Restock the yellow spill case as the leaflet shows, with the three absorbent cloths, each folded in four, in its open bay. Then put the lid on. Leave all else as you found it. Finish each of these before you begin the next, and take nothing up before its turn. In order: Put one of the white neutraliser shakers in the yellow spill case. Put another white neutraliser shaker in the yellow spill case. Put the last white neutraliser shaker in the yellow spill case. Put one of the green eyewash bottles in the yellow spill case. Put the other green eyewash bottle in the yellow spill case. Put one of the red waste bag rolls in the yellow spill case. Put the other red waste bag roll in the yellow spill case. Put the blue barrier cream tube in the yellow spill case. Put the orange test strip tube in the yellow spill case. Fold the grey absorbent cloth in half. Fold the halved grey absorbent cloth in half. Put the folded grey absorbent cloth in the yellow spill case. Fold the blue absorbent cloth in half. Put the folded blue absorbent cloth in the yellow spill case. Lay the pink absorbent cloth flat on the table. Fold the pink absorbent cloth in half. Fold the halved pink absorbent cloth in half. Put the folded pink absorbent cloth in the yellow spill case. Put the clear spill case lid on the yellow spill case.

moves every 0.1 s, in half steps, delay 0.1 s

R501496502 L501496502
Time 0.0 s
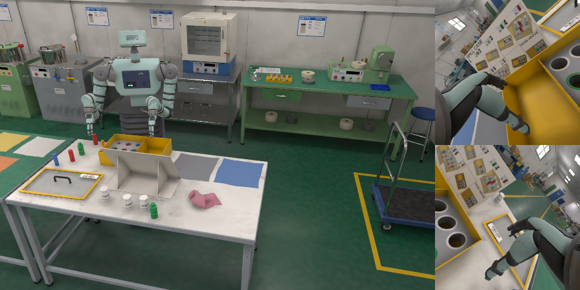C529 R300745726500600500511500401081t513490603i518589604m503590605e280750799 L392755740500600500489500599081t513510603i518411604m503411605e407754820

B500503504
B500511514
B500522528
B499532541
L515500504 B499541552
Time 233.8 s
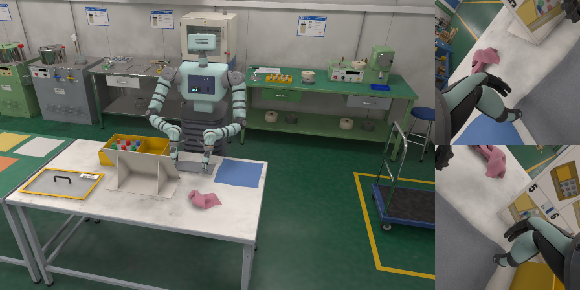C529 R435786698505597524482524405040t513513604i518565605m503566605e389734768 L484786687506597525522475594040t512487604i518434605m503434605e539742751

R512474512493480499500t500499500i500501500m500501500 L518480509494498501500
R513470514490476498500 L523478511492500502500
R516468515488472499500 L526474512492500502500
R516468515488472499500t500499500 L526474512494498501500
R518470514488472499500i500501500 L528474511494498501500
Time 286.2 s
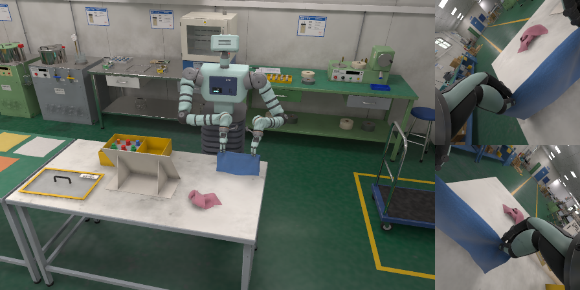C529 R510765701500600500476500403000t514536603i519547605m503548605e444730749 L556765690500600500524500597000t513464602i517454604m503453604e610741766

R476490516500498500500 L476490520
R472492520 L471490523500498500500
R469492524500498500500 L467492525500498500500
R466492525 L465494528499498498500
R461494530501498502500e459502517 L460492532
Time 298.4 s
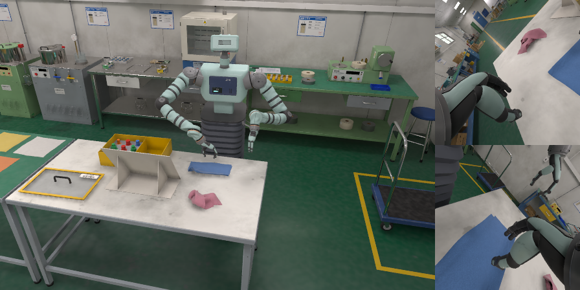C529 R488780705500600501598500483050t513508604i518570605m503571605e413706746 L553760698499600500518500598040t512487604i518434605m503434605e616735763

R501532493497502499500
R499536494
R500536496
R501536497
R500534500
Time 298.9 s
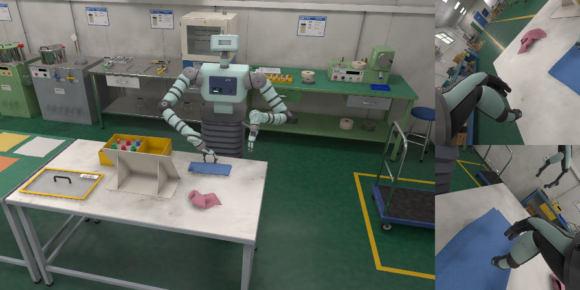C529 R489790703500600500598500482050t513508604i518570605m503571605e417714748 L553760698499600500518500598040t512487604i518434605m503434605e616735763

R498528501
R501520502
R499514503
hold
hold
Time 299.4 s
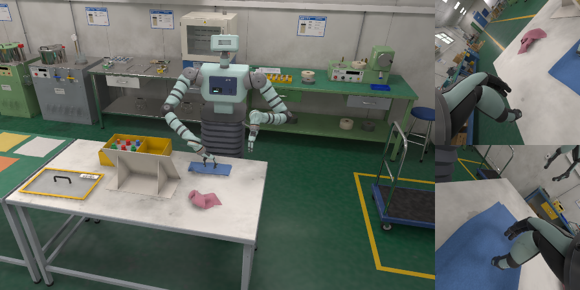C529 R488797703500600500598500482050t513508604i518570605m503571605e419718749 L553760698499600500518500598040t512487604i518434605m503434605e616735763

R501498502
hold
hold
R499504503
R499512503
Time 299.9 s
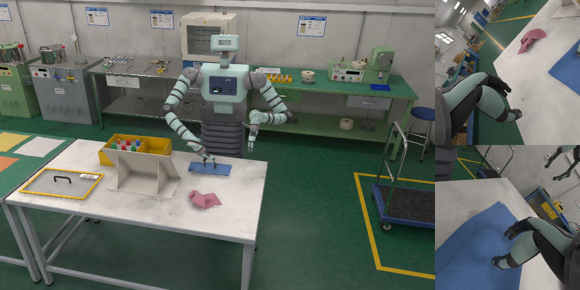C529 R489798703500600500598500482050t513508604i518570605m503571605e420719749 L553760698499600500518500598040t512487604i518434605m503434605e616735763

R499514503
R498510501
hold
R499498503
R499500503
hold
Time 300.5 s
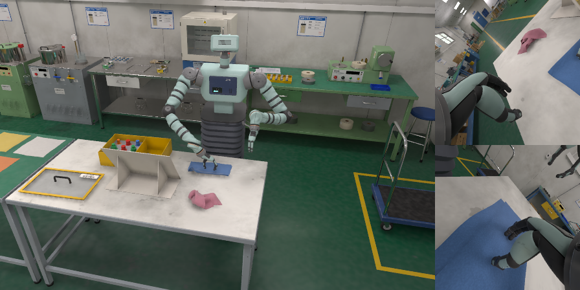C529 R489800703500600500598500482050t513508604i518570605m504570605e421720750 L553760698499600500518500598040t512487604i518434605m503434605e616735763

R499502503
R499504503
hold
hold
Rm500501500
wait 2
Rt500504500i500498500m500499500
Rt501511500i500494500m500497500
Rt501517498i499489499m500494499
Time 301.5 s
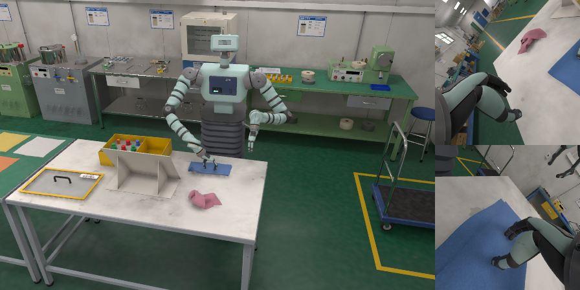C529 R489800703500600500598500482047t513510604i518569605m504570605e421720750 L553760698499600500518500598040t512487604i518434605m503434605e616735763

Rt501517498i499489499
Rt501517497i500488498m500493499
Rt500508499i500493499m500494500
Rt500502500i500496500m500496501
Rt499493501i500502501m500501501
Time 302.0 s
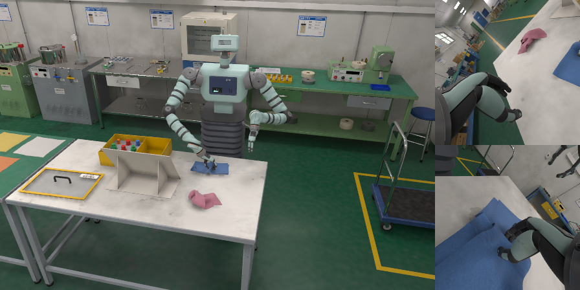C529 R489800703500600500598500482018t514528602i517557604m504561604e421721750 L553760698499600500518500598040t512487604i518434605m503434605e616735763

Rt499487502i500507501m500504501
Rt499486502i500508501m500505501
Rt500488501i500509501m500505501
Rt500489501i501507501m500504501
Ri501506501
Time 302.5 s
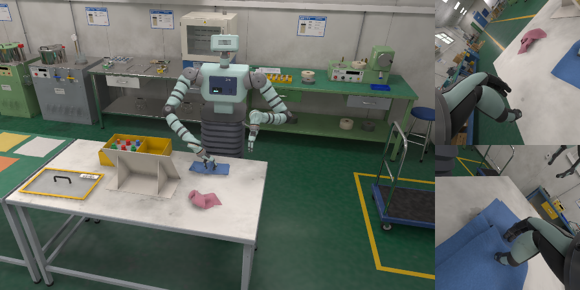C529 R489800703500600500598500482038t512514604i517564605m504565605e421720750 L553760698499600500518500598040t512487604i518434605m503434605e616735763

Rt500494501
Rt500504500i500499500m500499500
Rt501515498i500492499m500496499
Rt502526494i499485497m500492498
Rt503533490i499480495m500490498
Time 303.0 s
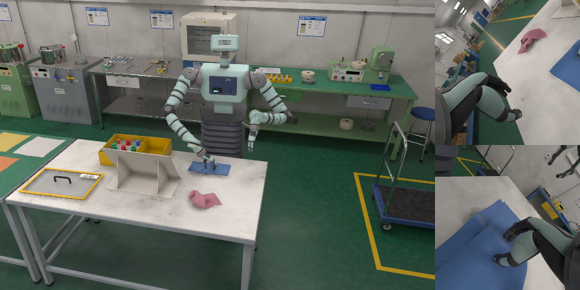C529 R489800703500600500598500482027t513522603i518560605m504563604e421720750 L553760698499600500518500598040t512487604i518434605m503434605e616735763

Rt503526491i499483495m500490498
R499502503t501510497i500491498
R499502503t501500501i500496500m500497500
R499504503t500497502i500498501m500499501
R499504503t500496502i500499500m500500501
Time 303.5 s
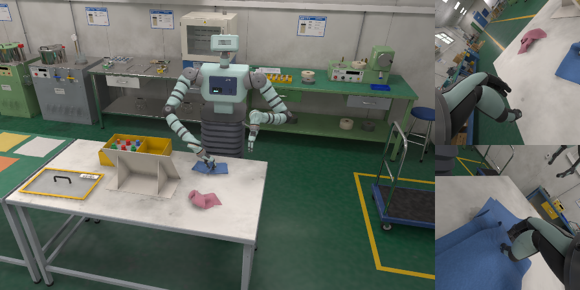C529 R489800702500600500598500481005t513535600i517551603m504555603e421721750 L553760698499600500518500598040t512487604i518434605m503434605e616735763

Rt500492503i500503501m500502501
Rt500487503i500508501m500504501
Rt500486503i501509502m500505502
Rt500486502i501510502m500506502
Rt500487502i501508502m500505502
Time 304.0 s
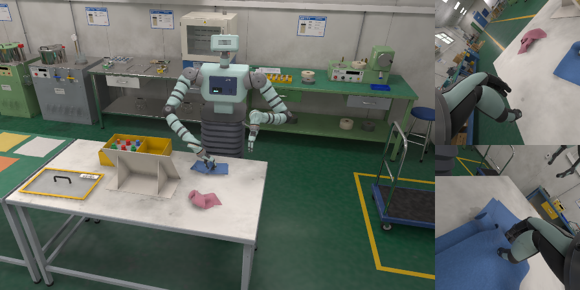C529 R489800703500600500598500481020t512524603i518556605m504558605e421721750 L553760698499600500518500598040t512487604i518434605m503434605e616735763

Rt501489501i500507501m500505501
Rt501491501i500506501
R499504503t501503500i500500501m499500500
Rt501513498i500494499m500496499
Rt502525494i500486497m500492498
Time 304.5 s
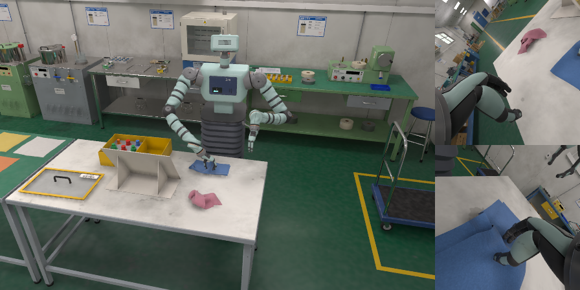C529 R489800703500600500598500482028t513519604i518559606m503560605e421720750 L553760698499600500518500598040t512487604i518434605m503434605e616735763

Rt503532488i499480493m500489497
Rt503527488i499482493m500490497
R497502504t501514494i500489496
Rt501507498i500494499m500497500
R499504503t500502500i500497500m500499501
Rt500500501i500498500
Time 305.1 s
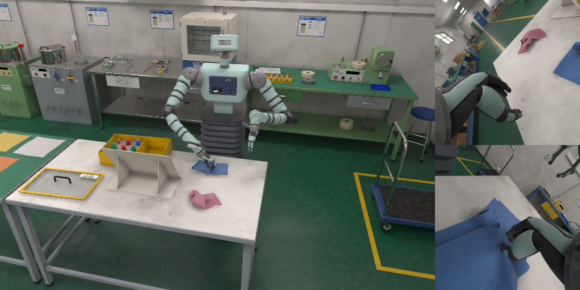C529 R489800703500600500598500481002t514536601i517549603m503552603e421721750 L553760698499600500518500598040t512487604i518434605m503434605e616735763

Rt499498501i500499500
Rt499498501
Rt499495502i500502501m500501501
Rt499493502i500503501
Rt500492503i500504502
R497504504t500495502m500502502
Rt501505499i500498500m500499500
R499504503t502516494i500491497m500495498
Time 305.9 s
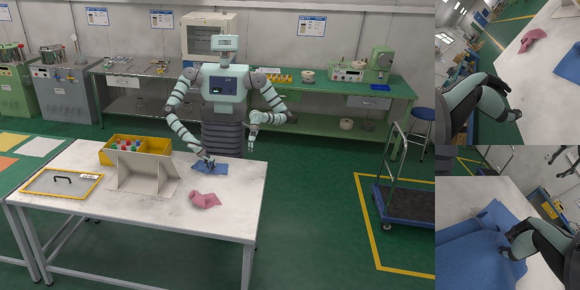C529 R489800703500600500598500482008t513531603i517550604m503552605e421721750 L553760698499600500518500598040t512487604i518434605m503434605e616735763

Rt502518493i500489496m500494498
Rt503523489i499486494m501492497
R497504504
Rt504529483i499482491m501490496
Rt505530481i501480490m500489495
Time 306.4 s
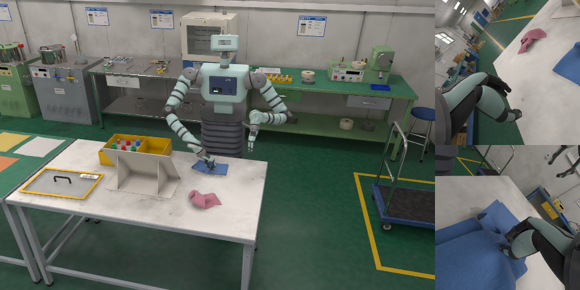C529 R489800703500600500598500482001t512535603i516547604m504549604e421721750 L553760698499600500518500598040t512487604i518434605m503434605e616735763

hold
Rt505531481m500489495
Ri500479489
hold
Rm500488495
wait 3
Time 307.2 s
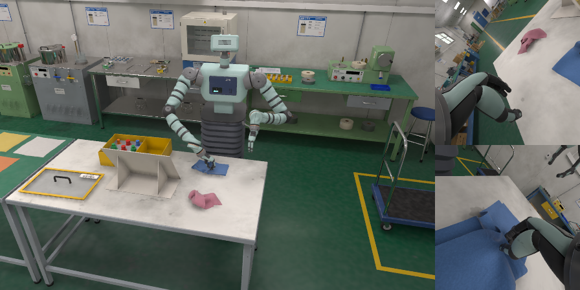C529 R489800703500600500598500482000t513535603i517548604m503548604e421721750 L553760698499600500518500598040t512487604i518434605m503434605e616735763

hold
R499494503
R499488503
R501476502t506532480i500478489
R501466502
R499458503
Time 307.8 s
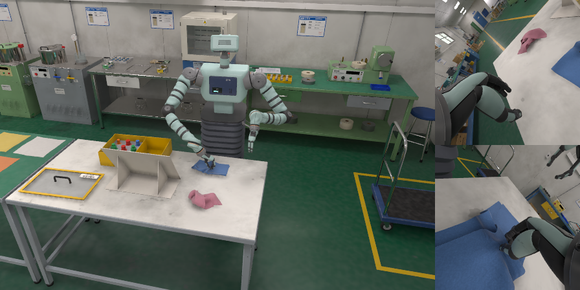C529 R489797703500600500598500482000t512535603i517547604m503548604e419718749 L553760698499600500518500598040t512487604i518434605m503434605e616735763

R499452503i500478488m501488494
R499452503
R501452502
R501450502
R499450503
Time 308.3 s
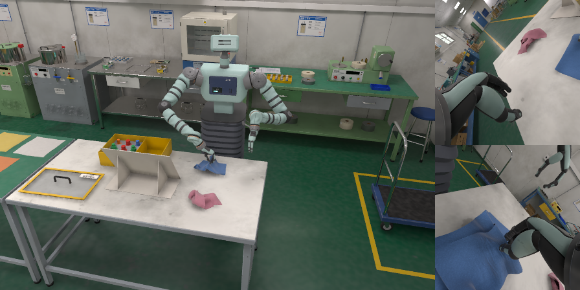C529 R489785703500600500598500482000t512535603i517547604m502547604e414710747 L553760698499600500518500598040t512487604i518434605m503434605e616735763

R499450503
R499450503
R500450504e489466492
R500452504e491464491
R502454504
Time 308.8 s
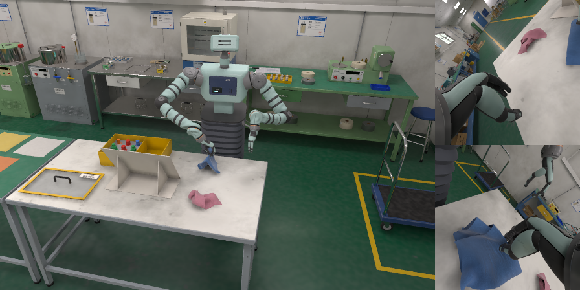C529 R489771703500600500598500482000t512535603i517547604m502547604e410700745 L553760698499600500518500598040t512487604i518434605m503434605e616735763

R500456504500502500500
R496460506502506499500
R490462507502508499500
R480464510500508500500
R471466509500510500500
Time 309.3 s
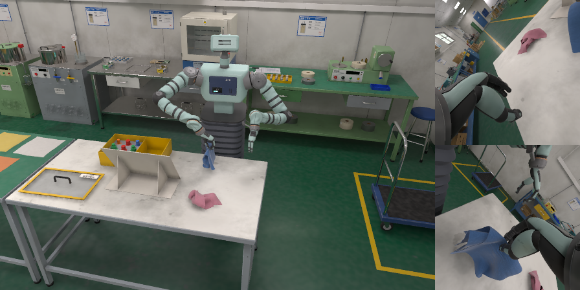C529 R487760704500600500597500477000t512535603i517547604m502547604e406693746 L553760698499600500518500598040t512487604i518434605m503434605e616735763

R463466511500510500500
R460468513500510500500
R461474512500510500500
R463478511500508500500
R471484509500506500500
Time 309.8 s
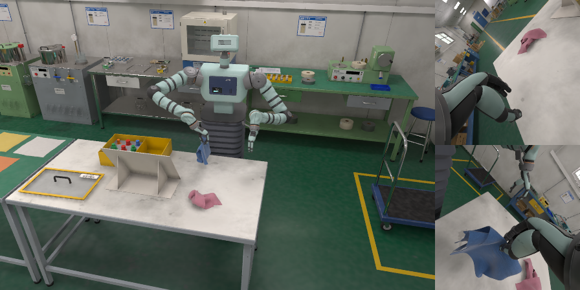C529 R477753707500600500595500468000t512535603i517547604m502547604e397686753 L553760698499600500518500598040t512487604i518434605m503434605e616735763

R481488507
hold
R499496503
R501498502501500502500
hold
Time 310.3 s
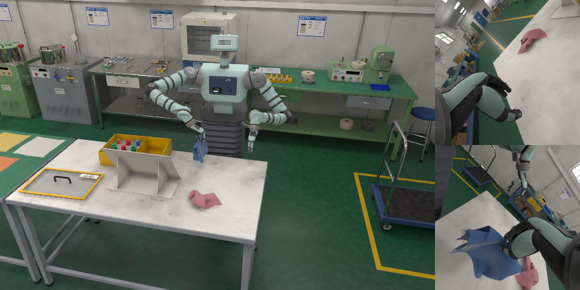C529 R474751707500600500594500466000t512535603i517547604m502547604e395685755 L553760698500600500518500598040t512487604i518434605m503434605e616735763

hold
hold
hold
hold
hold
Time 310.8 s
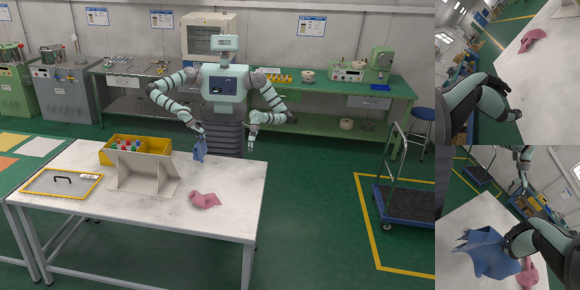C529 R474751707500600500594500466000t512535603i517547604m502547604e395685755 L553760698499600500518500598040t512487604i518434605m503434605e616735763

hold
hold
hold
hold
hold
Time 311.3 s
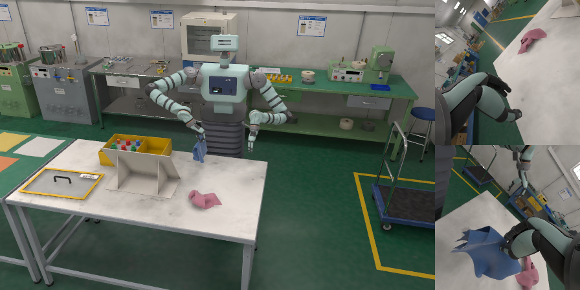C529 R474751707500600500594501466000t512535603i517547604m502547604e396685755 L553760698499600500518500598040t512487604i518434605m503434605e616735763

hold
hold
hold
hold
hold
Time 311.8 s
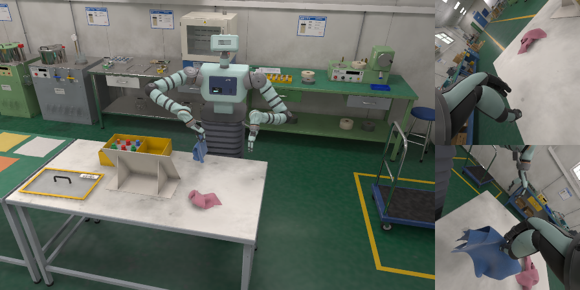C529 R474751707500600500594501466000t512535603i517547604m502547604e396685755 L553760698499600500518500598040t512487604i518434605m503434605e616735763

hold
R492492506500504500500
R484486508500510500500
R473480509499514498500
R463474511499518498500
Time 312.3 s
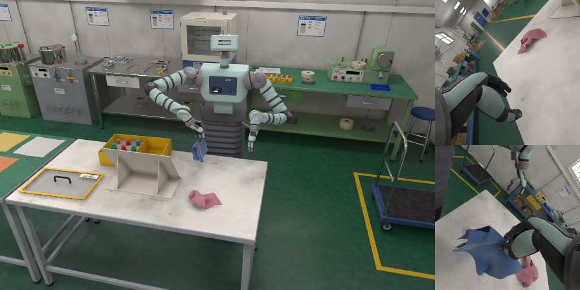C529 R471749708500600500592500461000t512535603i517547604m502547604e393683758 L553760698499600500518500598040t512487604i518434605m503434605e616735763

R457470516500522500500
R454470515500524500500
R452472516500524500500
R452474516500524500500
R452476516502524499500
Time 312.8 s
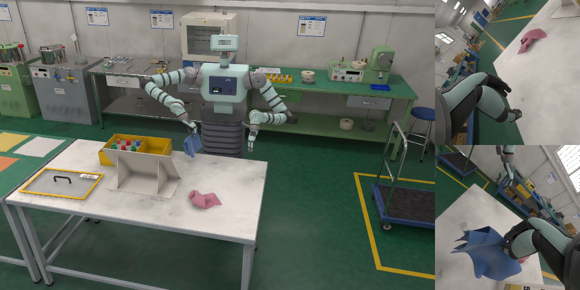C529 R458742712500600500582500442000t512535603i517547604m502547604e385675770 L553760698499600500518500598040t512487604i518434605m503434605e616735763

R455482517502524499500
R455486517500526500500
R455490517501526502500
R457492516501524502500
R459492515500524500500
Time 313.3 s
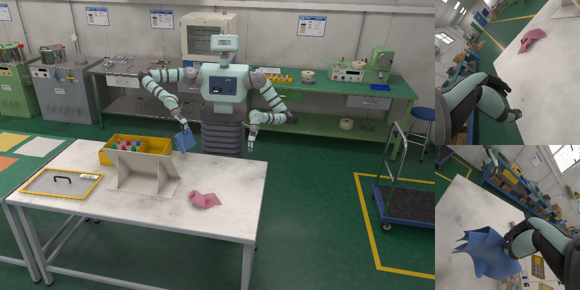C529 R445739716500600500565500424000t512535603i517547604m502548604e381670783 L553760698499600500518500598040t512487604i518434605m503434605e616735763

R461492516500524500500
R462494518500526500500
R460494519500526500500
R458494518501524502500i499478488
R459496520501524502500
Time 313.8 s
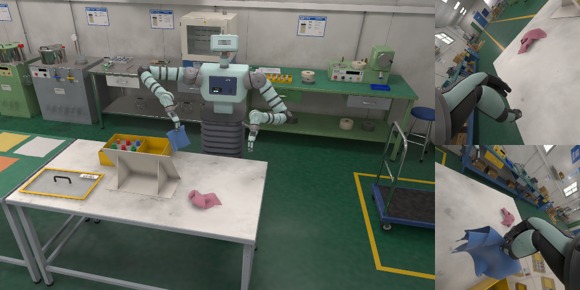C529 R434737720501600500545500411000t512535603i517547604m502548604e379665794 L553760698500600500518500598040t512487604i518434605m503434605e616735763

R459496520500526500500
R454496520500526500500
R450496522500524500500
R446498522500524500500
R440498522501524502500
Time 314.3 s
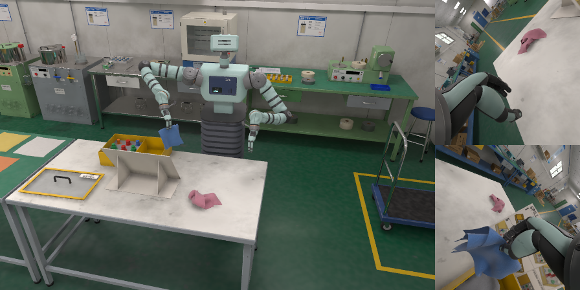C529 R420737725501600500522500403000t512535603i518547604m502548604e379660805 L553760698500600500518500598040t512487604i518434605m503434605e616735763

R436498524501524502500
R432498526500526500500t506533479
R435498527500526500500
R441500526501524502500
R451504528501522502500
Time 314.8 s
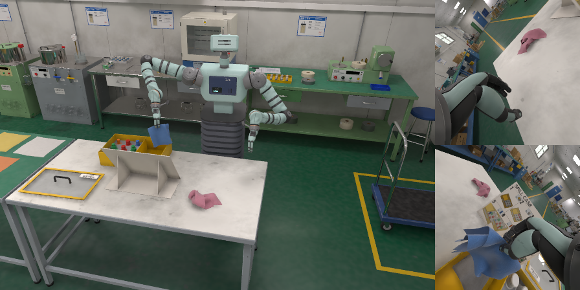C529 R402738731501600500498500400000t512535603i518547604m502548604e382654814 L553760698500600500518500598040t512487604i518434605m503434605e616735763

R459510531500518500500
R467526538500514500500
R474542543501510502500
R486550540499506503500
R498552532500504500500
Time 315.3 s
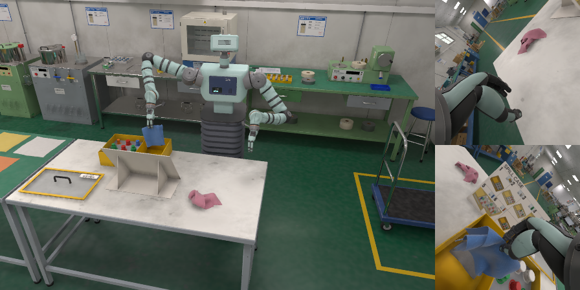C529 R392746741500600500484500401000t512535603i518547604m502548604e383653817 L553760698500600500518500598040t512487604i518434605m503434605e616735763

R503548525
R505544520
R504534513
R504522509
R503508505
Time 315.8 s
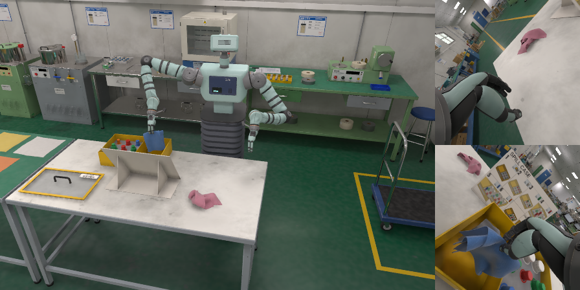C529 R392758746501600501483501401000t512535603i518547604m502548604e381658814 L553760698500600500518500598040t512487604i518434605m503434605e616735763

hold
R503496501
hold
hold
hold
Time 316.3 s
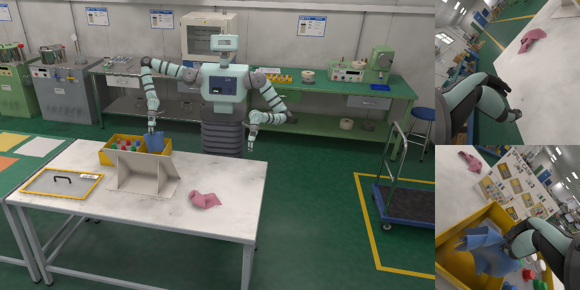C529 R392759747500600501483501401000t512535603i518547604m502548604e380658813 L553760698500600500518500598040t512487604i518434605m503434605e616735763

R503496501498502501500
hold
R501496502500500500500
R500496500
hold
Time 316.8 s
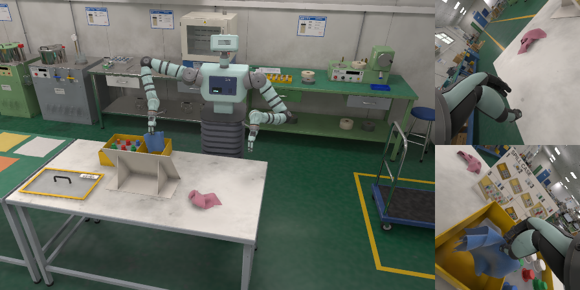C529 R392759747500600500482500402000t512535603i518547604m502548604e380658813 L553760698500600500518500598040t512487604i518434605m503434605e616735763

hold
hold
hold
hold
hold
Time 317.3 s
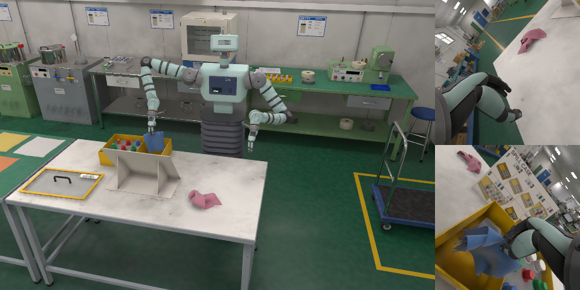C529 R392759746500600500482500402000t512535603i518547604m502548604e380658813 L553760698500600500518500598040t512487604i518434605m503434605e616735763

hold
hold
hold
hold
hold
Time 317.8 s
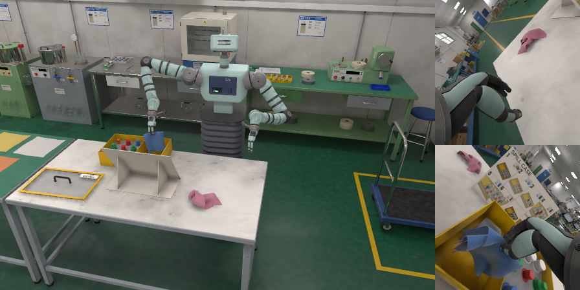C529 R392759746500600500482500402000t512535603i518547604m502548604e380658813 L553760698500600500518500598040t512487604i518434605m503434605e616735763

R501502502
R500508500
R499514498
R498520496
R498522492
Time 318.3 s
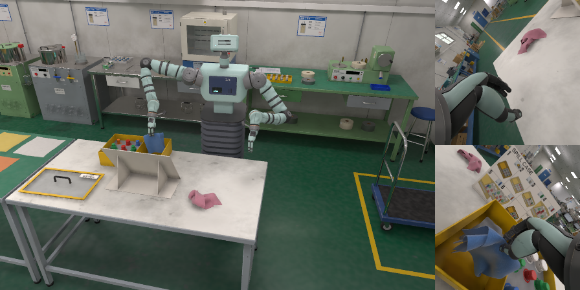C529 R392763746500600500482500402000t512535603i518547604m502548604e379661811 L553760698500600500518500598040t512487604i518434605m503434605e616735763

R498522487
R497520484
R498518481
R498516477e496516473
R496514473
